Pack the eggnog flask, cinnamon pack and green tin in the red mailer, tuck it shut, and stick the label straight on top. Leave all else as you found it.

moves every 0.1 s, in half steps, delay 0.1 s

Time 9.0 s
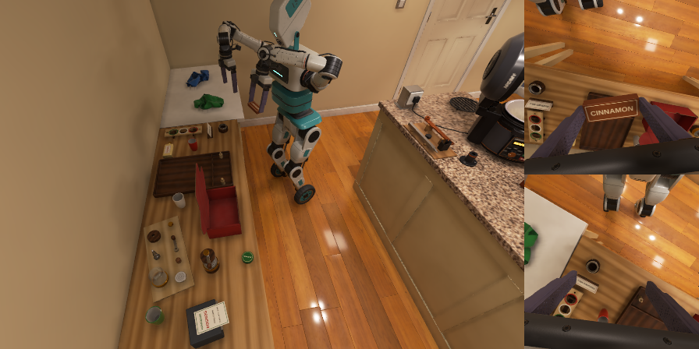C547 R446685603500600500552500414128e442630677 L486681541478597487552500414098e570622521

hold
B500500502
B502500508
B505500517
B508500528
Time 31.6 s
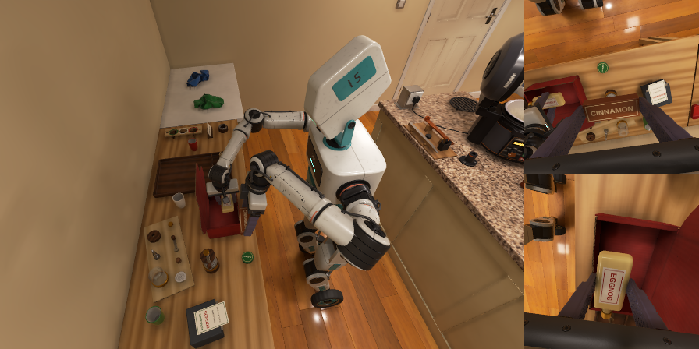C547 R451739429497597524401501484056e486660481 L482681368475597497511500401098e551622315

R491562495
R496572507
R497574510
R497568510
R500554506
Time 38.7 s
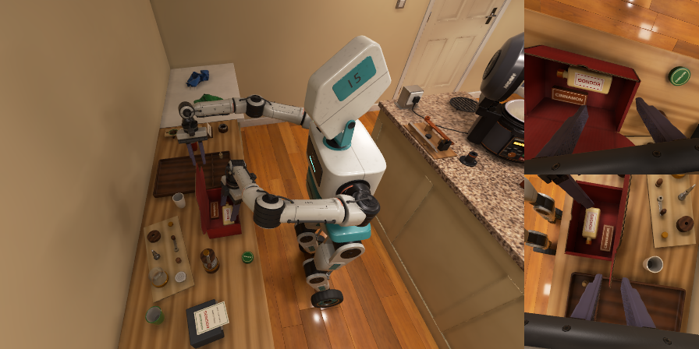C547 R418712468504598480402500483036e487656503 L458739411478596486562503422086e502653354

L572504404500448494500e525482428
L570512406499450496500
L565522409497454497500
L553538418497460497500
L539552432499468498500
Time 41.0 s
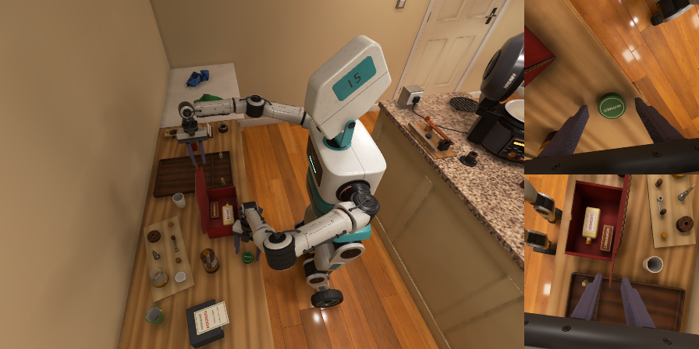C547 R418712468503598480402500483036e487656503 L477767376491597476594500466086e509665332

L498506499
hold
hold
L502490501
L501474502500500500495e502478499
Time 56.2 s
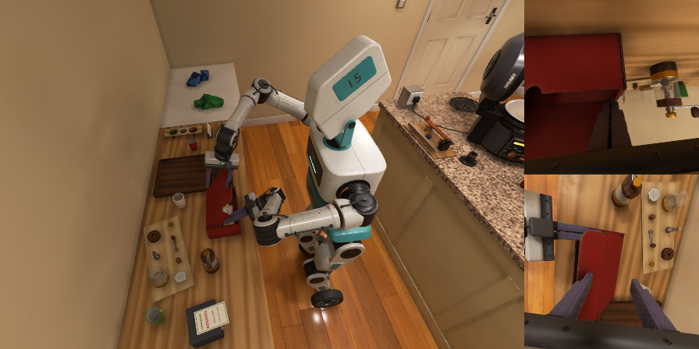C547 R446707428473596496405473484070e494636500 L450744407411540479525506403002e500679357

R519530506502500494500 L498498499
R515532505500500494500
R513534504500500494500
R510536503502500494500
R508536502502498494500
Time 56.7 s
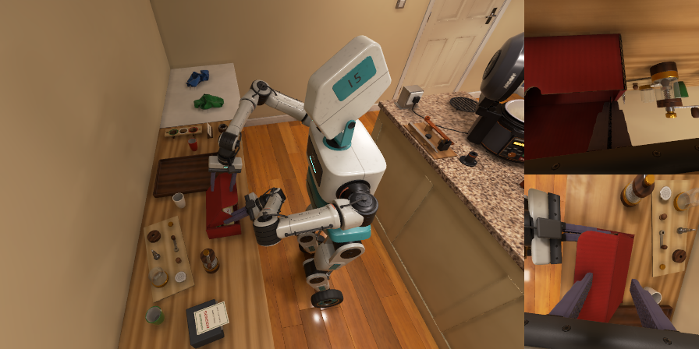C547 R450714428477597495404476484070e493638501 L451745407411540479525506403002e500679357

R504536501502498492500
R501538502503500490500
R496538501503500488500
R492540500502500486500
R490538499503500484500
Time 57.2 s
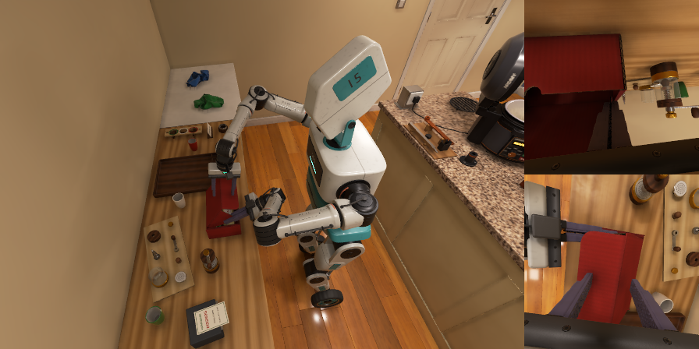C547 R450723428485599497403485483071e489645497 L450745407411541479525506403002e500679357

R488534499503500482500
R488528499504500480500
R490524499503500482500
R492518500501500488500
R494510500500500492500
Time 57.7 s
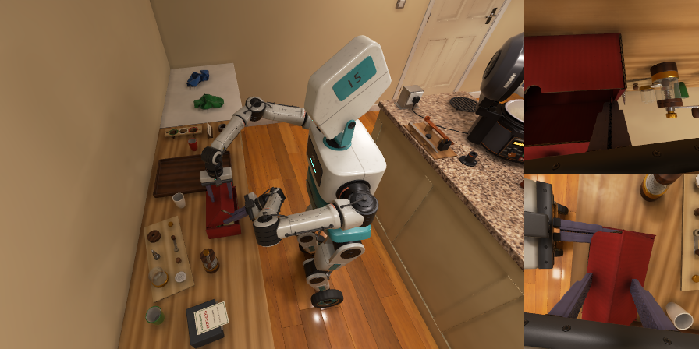C547 R448730428502600501401502483071e487652490 L450744407411541479525506403002e500679357

hold
R498506499
hold
hold
L500500500499498502525
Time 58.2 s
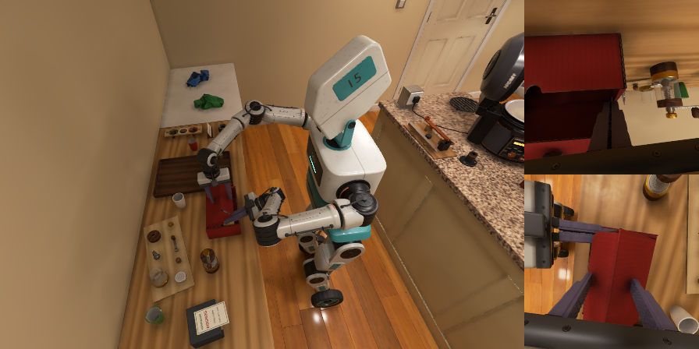C547 R447731428506600501402506483072e487654488 L450744407411541479525506403002e500679357

hold
hold
L500500500498500499500
hold
hold
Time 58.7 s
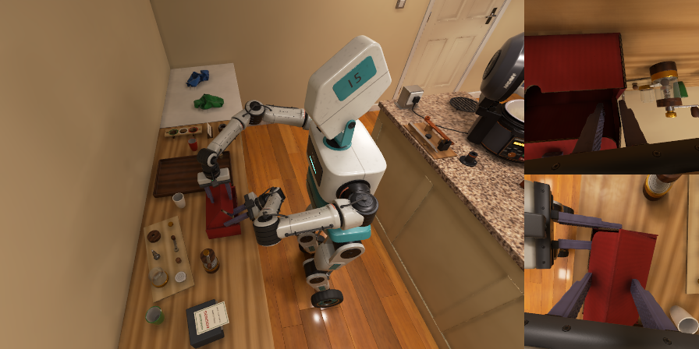C547 R447731428506600501402506483072e487654488 L450744407411541479526506404027e500679357

hold
L501500496
L507500496
L517500499
L529500500
L541500504e499506510
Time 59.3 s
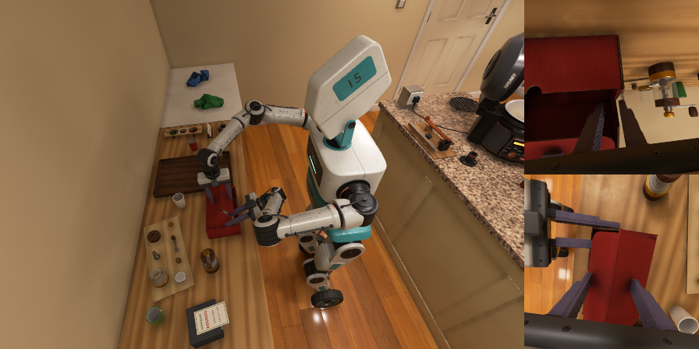C547 R447731428506600501402506483072e487654488 L452744407411541479526506404027e500679357

L551500505e499508512
L556500500503500497500e500508500
L552498486507504492500e504496474
L538494463509508482500e512472431
L517492451508516473500e525442393
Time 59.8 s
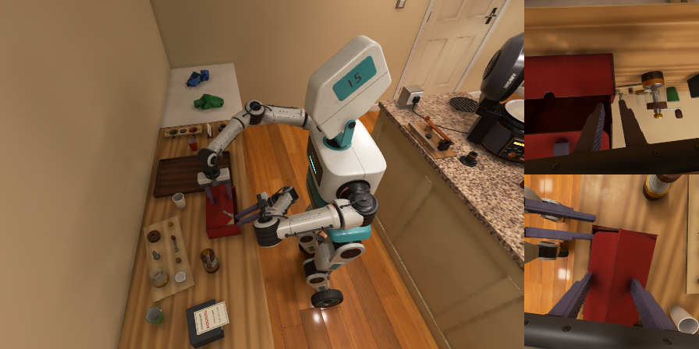C547 R447731428506600501402506483072e487654488 L466744406412544481524508403027e501681356

Re500500500 L492492450502528465500e545414376
L473494459494538465497e560406380
L460494472489546467500e566414405
L456494481486550471500
R500506500499500502500 L455494489486554475500e554454445
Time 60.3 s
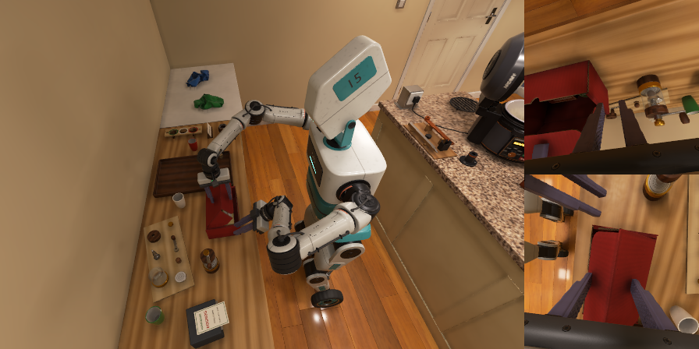C547 R447731428506600501402506483072e487654488 L463742394427568503497502400025e513660326

R500508500501502504500 L456494493487558480500e542484456
R502508501500502506500 L458496494487560486500e529484473
R502508501498500506500 L461496497490558491497e510468501
R502506501499500504500 L468496497493548496500e499458518
R500506500499500504500 L472496496494542498500e495470517
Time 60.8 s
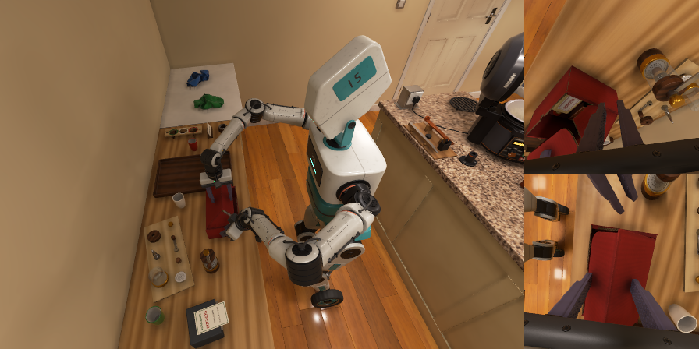C547 R448732428501600500401501484072e487653490 L451740392448581527447495416021e523651318

R502506501499500504500 L472498496494540500500e496510501
R502506501499500504500 L471496498495544503500e499552481
R502506501499500504500 L472498496495546503500e499576477
R500506500499500504500 L469498493496550507497e493576488
R502508501498500506500 L464498494494558513500
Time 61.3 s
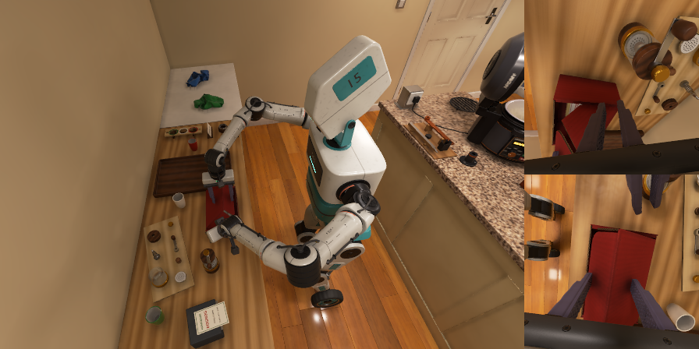C547 R448733428497600499401497484072e487652493 L442739390464583543415490448021e521661317

R502508501498500506500 L459498496492562521500
R502508501500500506500 L455498497488562526500
R502508501500500506500e503490505 L454500501487562531500
R502506501499500504500e503490505 L455502505483560537500
R499504502499500502500 L455506512480560540500
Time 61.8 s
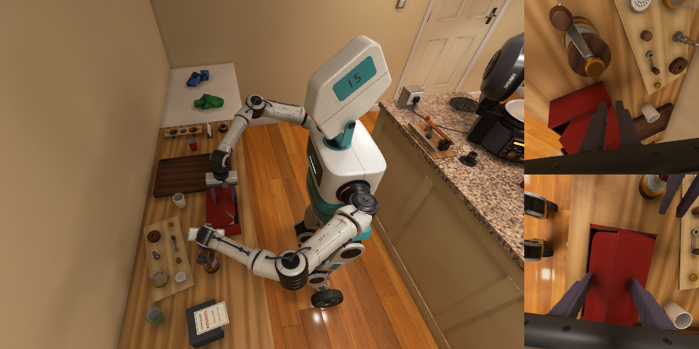C547 R449734428492600499402491484072e488650495 L432738390474581553404471498018e516671322

R499504502499500502500 L457510519480558540500
L463516527480558540500e475518543
L469520535480558540497e479516542
L473522542482558541500e476518545
L477526550482558541500
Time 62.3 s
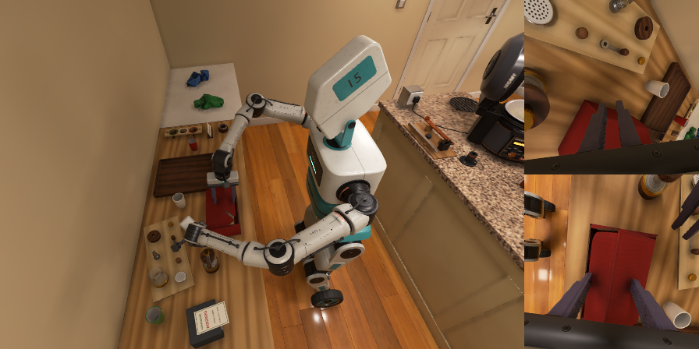C547 R449734428490599498402490484072e488650495 L421742396474581553436445554018e508677334

L482530559483552537500
L488534569485542529500
L492534571490530520500
L498530564495516511500
L504524549
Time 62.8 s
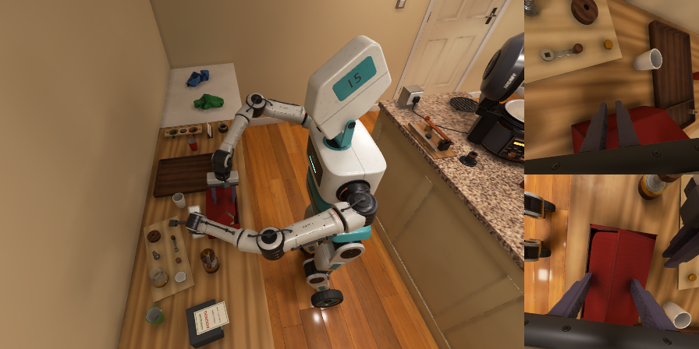C547 R449734428490599498402490484072e488650495 L417750413474581553484442580015e503683349

L509514532
L514508517e500494494
L517502507
L512500501
L506500500
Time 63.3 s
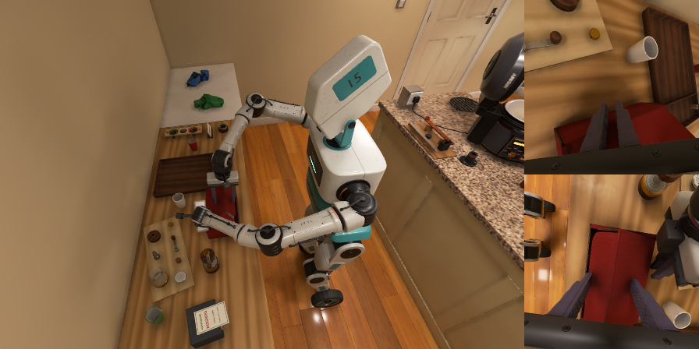C547 R449734428490599498402490484072e488650495 L420754421474581553487443581015e502684351

L502500501
hold
hold
R499504502499500502500
R499506502501500504500
R501510502500500508500
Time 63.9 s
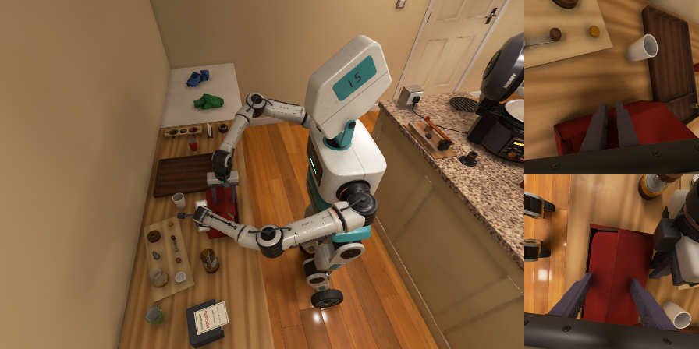C547 R449735428490599498402489484072e488650496 L421754421474581553486443581015e503684350

R503514503499500510500
R503516503499500512500
R503516503499500512500
R503516503499500512500
R501516502499500512500
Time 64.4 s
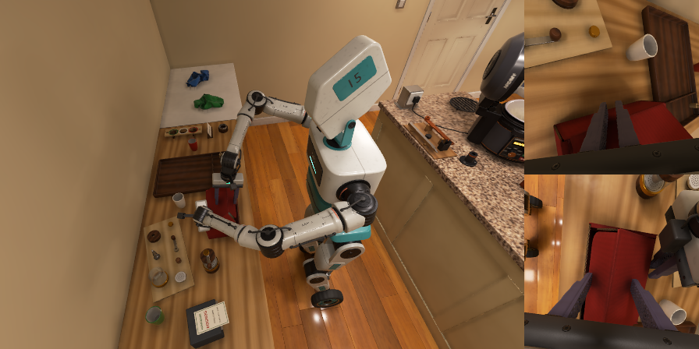C547 R451737428480598496404479484072e489648498 L421754421474581553486443581015e503684350

R501516502499500512500
R501516502499500512500
R501516502499500512500
R501516502498500514500
R501516502499500512500
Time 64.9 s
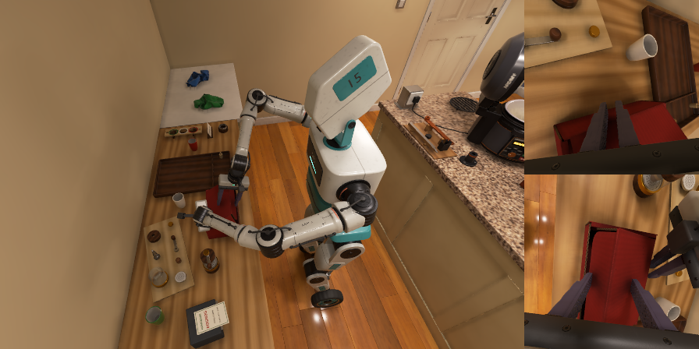C547 R452741429468594494407467484072e489647499 L421754421474581553486443581015e503684350

R501514502499500510500
R501510502500500508500
R502508501498498506500
L500500500
R500504500500500500500
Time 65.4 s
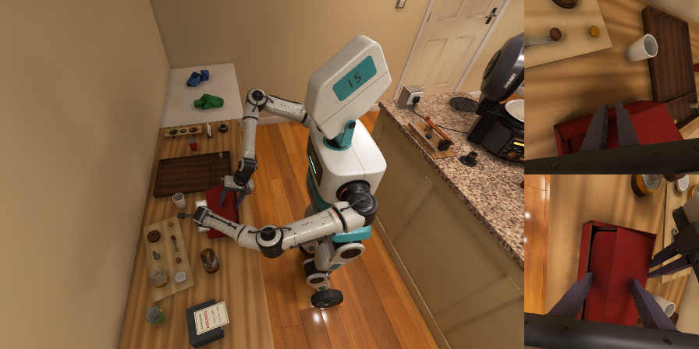C547 R452743429459591492411458485072e489647500 L421754421474581553486443581015e503684350

hold
hold
R502502501502500494505
R504502501503500490510
R508504502503502484500
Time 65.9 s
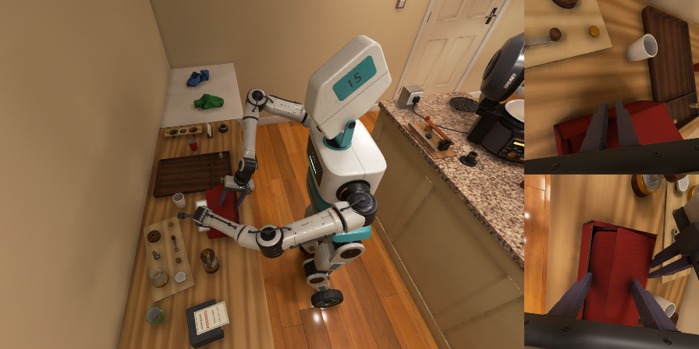C547 R453744429460591493410459484072e489647500 L421754421474581553486443581015e503684350

R513506504504502480500
R512504501505500476500
R514508502505500474500
R515508500503500476500
R514512502503500476500
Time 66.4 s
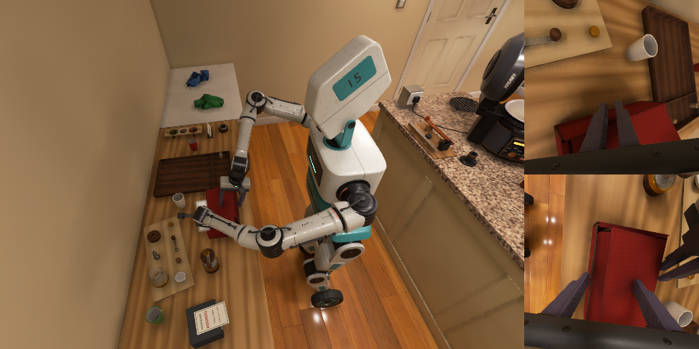C547 R455744429476597496404476484083e488649499 L421754421474581553486443581015e503684350

R512514501504500480500 L496492493
R510518501503500484500 L492480483
R508518500502500486500 L494458465
R508518500501500488500 L501442448500498500503
R506514500 L516434432502490501500
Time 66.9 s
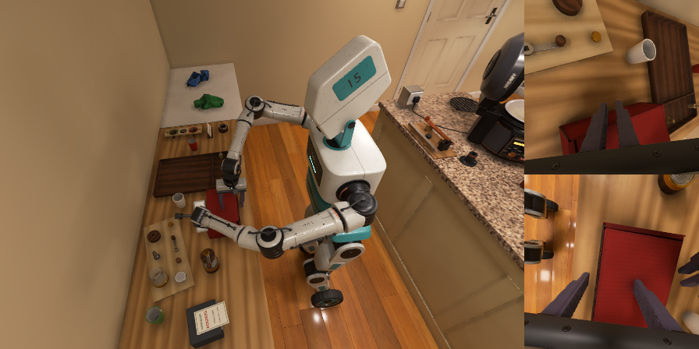C547 R457748430493600499402493484083e487655497 L420747415473581553486443581015e504680344

R504508501501500496500 L531432422505484504505e545452397
R502494501501500496500 L546438416507476504500
R497480503501500496487 L556446416510470503503
R481460507497500497500e505480510 L562450418513466504500
R470450510492500498460 L564452419517464505503
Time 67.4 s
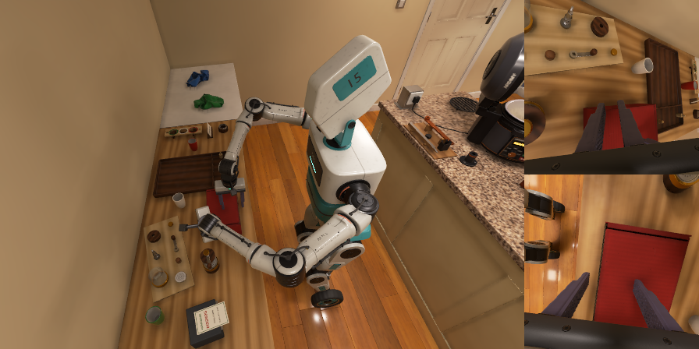C547 R457747430497600499401497484082e487655497 L429731395461577551474438574023e517670320

R460452515490500497460 L569458422519464506500
R451462519487500494460 L574468426520464504503
R444468521485500494464 L582482433524464505500
R443474523485498495500 L588498441525466507500
R453480517488500497500 L586514442527468508500
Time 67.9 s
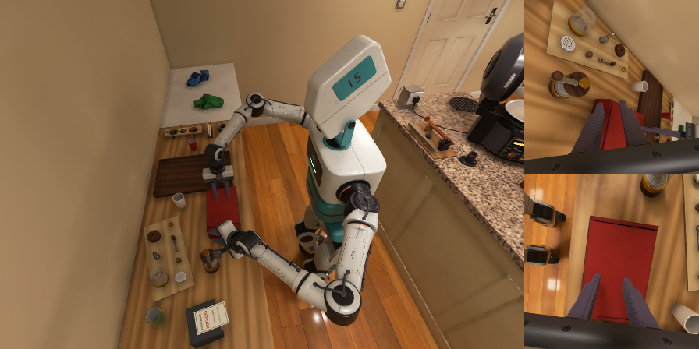C547 R444735435501599487401499484034e488655504 L452721372437563546455423545029e557669295

R467486513494500498500 L577524437529468508500
R481492507 L561530422529470508500
R491498503500500500500 L542530414529476508503
L520522439519486506500
L505512470508494500500
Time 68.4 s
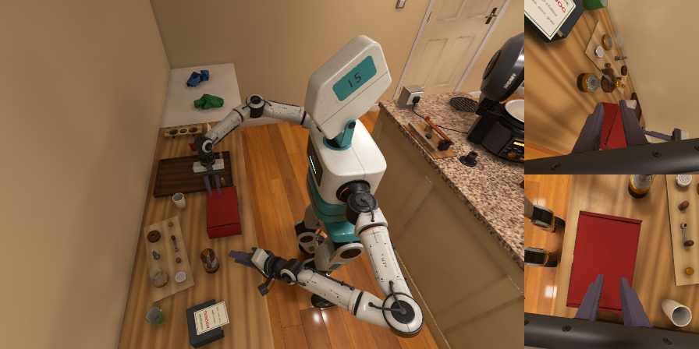C547 R438732438503598483401500483030e487656503 L468727354422547541454412513029e584672293

L500504487502496499500
L499502489502498501500
L501504488504498501500
L500506487504498501500
L500504487502498501500
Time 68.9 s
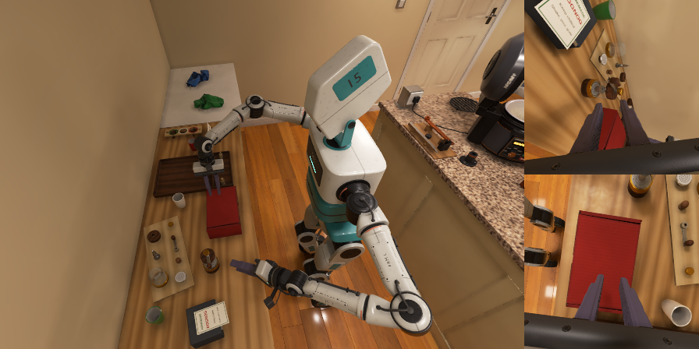C547 R438732438503598483401500483030e487656503 L469729349420544540455411506032e587671294

L500502485502496501500
Re502500501 L503502484504496501500e502488501
Re500502500 L502504486504498501500e496480499
Re500502500 L501506490504498501500e492482500
R500500500 L499504489e498488499
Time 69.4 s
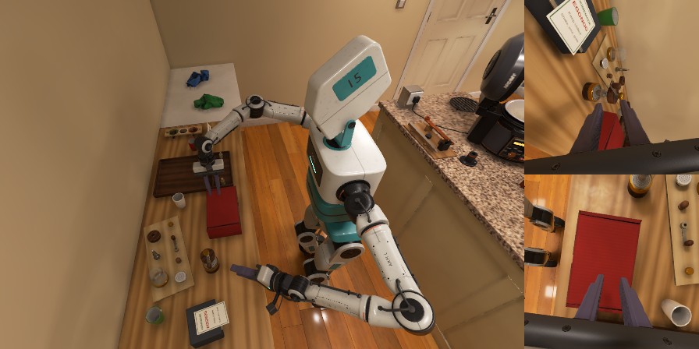C547 R438732438503598483401500483030e487657503 L469730345418542539455411502032e587669294

L500504485502498501500e502490501
L502504486504498501500e498492501
L501504488504498501500
L501504488504498501500
L501504488504498501500
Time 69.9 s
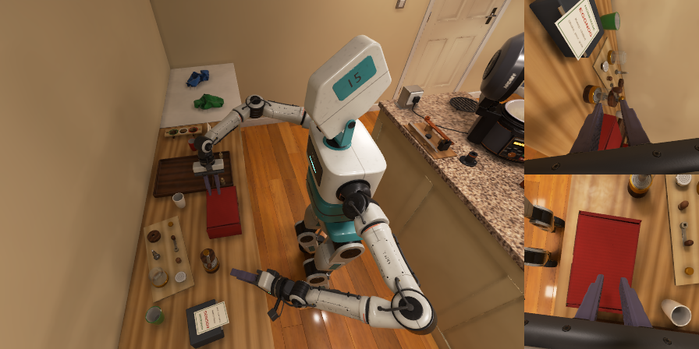C547 R438732438503598483401500483030e487656503 L469731342417540539456410498032e587666294

L502506473504496501500
L505518435512492503500
L507528404515490506500
L509532400512494503500
L508526411506496502500
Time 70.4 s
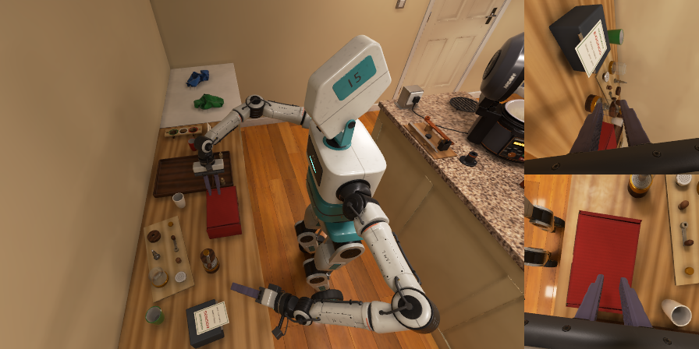C547 R438732438503598483401500483030e487657503 L470735328414534537459409489032e587665294

L506520429
L505514449
L501508469
L500504485
L499502496
